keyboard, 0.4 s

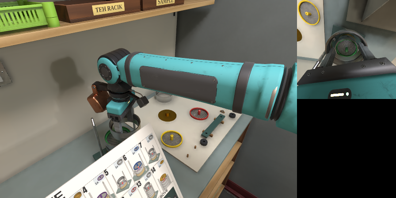R -95 411 448, 0 100 1, -34 1 -94, 72. Base. Camera 1407, -2 56 83, 100 3 0

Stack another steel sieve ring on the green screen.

> a31 f20 w22 z12
